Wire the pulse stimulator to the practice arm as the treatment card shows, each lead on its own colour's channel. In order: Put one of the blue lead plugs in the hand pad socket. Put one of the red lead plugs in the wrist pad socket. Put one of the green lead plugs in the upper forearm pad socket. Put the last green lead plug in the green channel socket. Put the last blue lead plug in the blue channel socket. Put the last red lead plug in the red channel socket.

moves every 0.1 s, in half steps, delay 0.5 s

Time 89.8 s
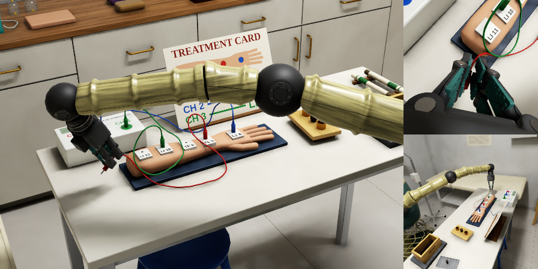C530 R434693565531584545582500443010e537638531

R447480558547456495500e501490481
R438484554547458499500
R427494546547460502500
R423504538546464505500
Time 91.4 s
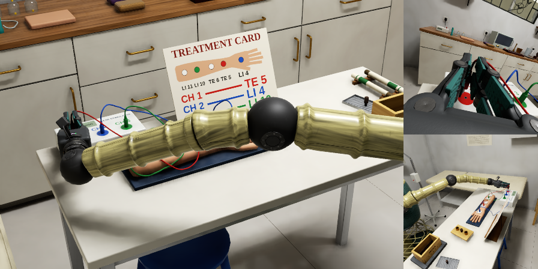C530 R404687595474500597597500526010e533651521

hold
R500498500
hold
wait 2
R507506501
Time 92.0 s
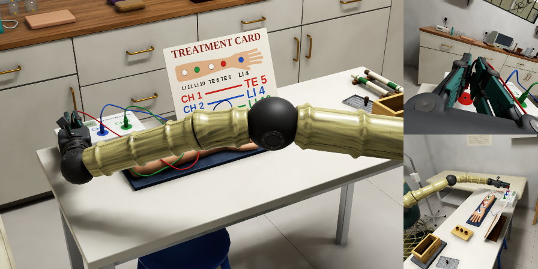C530 R405687596474500597597500526010e533651521

R513514502
R510514501
R504512500
R502514499
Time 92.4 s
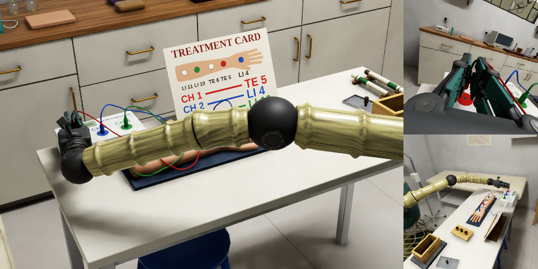C530 R405687596474500597597500526010e533651521

R500514500
hold
R501506497
hold
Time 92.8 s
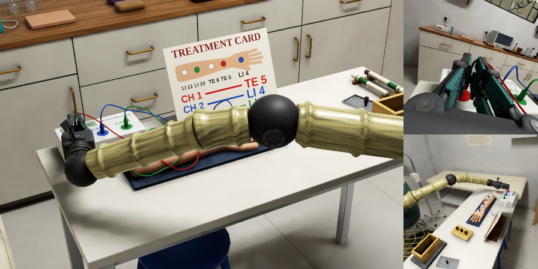C530 R406690596474500597597500526010e533650521

hold
R500512500
R500520500
R500526500
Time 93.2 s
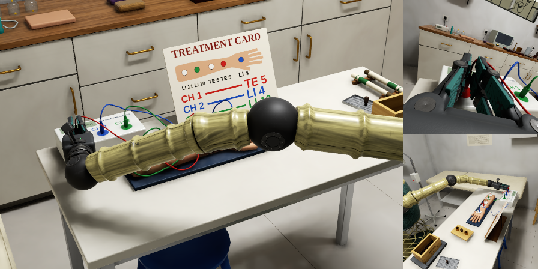C530 R406692596474500597597500526010e533652521

R500532500
R500526500e501508506
Re502502508
hold
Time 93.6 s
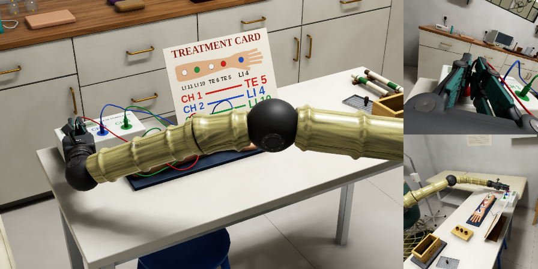C530 R406693596474499597597500526010e532653521

hold
R500512500
R501500502
R501496502
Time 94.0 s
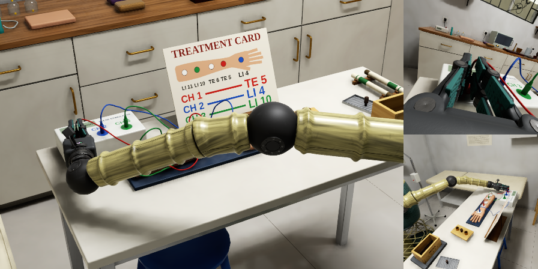C530 R406694596474498597597501526010e532654522

R501496502497500499516
hold
hold
hold
hold
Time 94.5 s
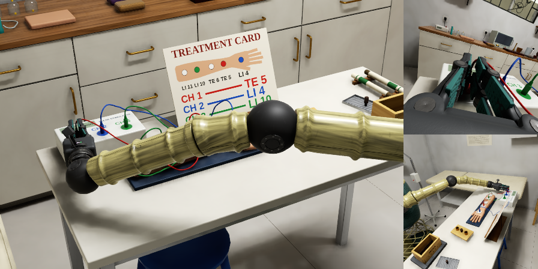C530 R406694596474499597597500526010e532652521

hold
R501500497
R500500496
R500500496
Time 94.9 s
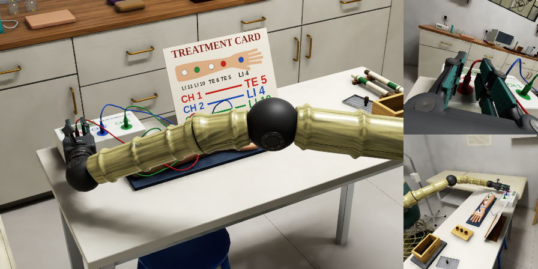C530 R406694597474500597597500526027e533652522

hold
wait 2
R503498489492500498500
R506498478478500494500
R510492460460500490500
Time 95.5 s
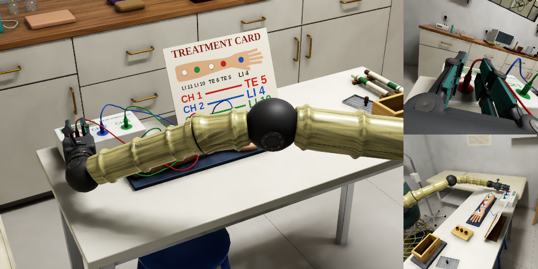C530 R406694596474500597597500526027e532652521

R516490446447500486500
R519480430440500485500
R520470421440500485505e530416538
R520450421447500486500
R519434430457500487514
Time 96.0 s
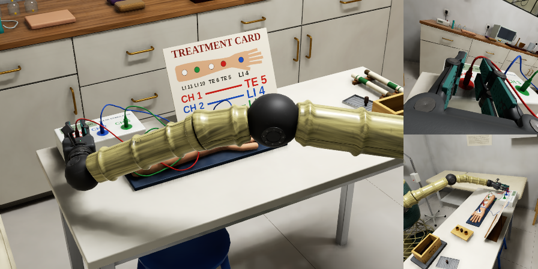C530 R407694593474512596597500526027e534643521

R515418444470500491500
R511408458478500494514
R509406475486502496500
R508414485492502498505
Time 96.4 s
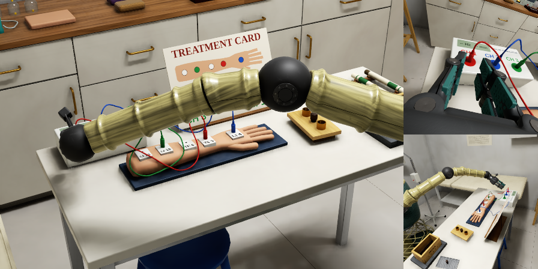C530 R411689577478553582597501526032e541624527

R503436489
R502460495
R499484498
R499496498500500500500
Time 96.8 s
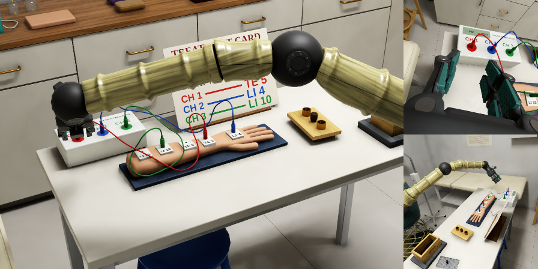C530 R414671566481570569596500526056e545615528

hold
hold
hold
hold
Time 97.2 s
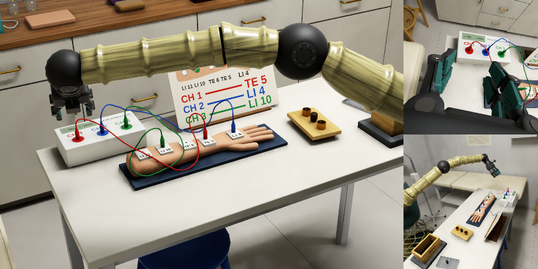C530 R415659564482572568597500526060e546613527

R500498500
R499498503
hold
hold
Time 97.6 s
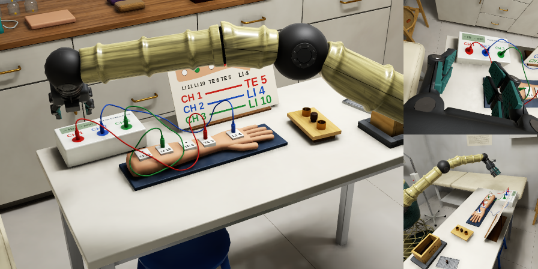C530 R415659564482572567597500526060e546613527

hold
hold
hold
hold
hold
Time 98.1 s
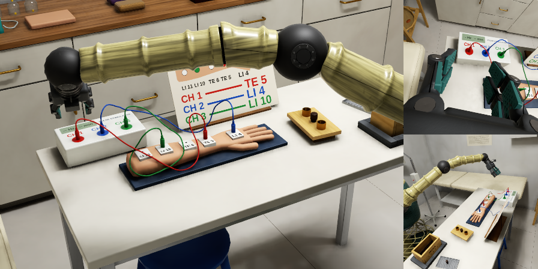C530 R415659564482572567597500526060e546613527

hold
hold
hold
hold
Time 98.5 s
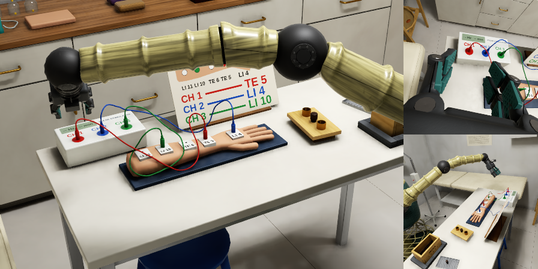C530 R415659564482572567597500526060e546613527

hold
hold
hold
hold
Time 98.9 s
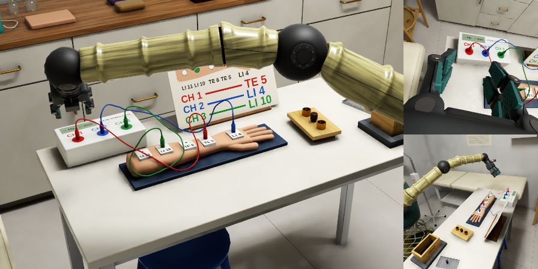C530 R415659564482572567597500526060e546613527

done
